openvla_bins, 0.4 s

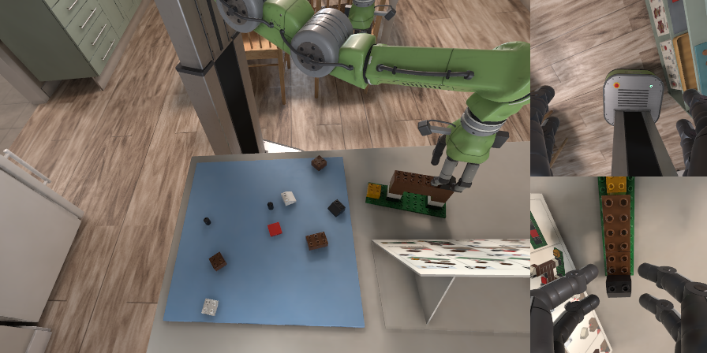R 391 -9 624, 13 55 83, 30 -82 50, 40, tips 19 -28 146, 18 28 146, -18 30 146, -18 -30 147. L 293 -406 922, 13 55 83, -42 79 -46, 126, tips 18 74 147, 18 -74 147, -18 -74 147, -18 74 147. Base. Camera 1565, -13 -55 -83

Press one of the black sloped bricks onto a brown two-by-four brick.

126 128 128 128 128 128 57 128 133 128 128 123 128 128 125 128 128 133 128 128 128 128 128 128 128 255 128 128 128 128 128 128 128 128 128 128 128 128 128 128 128
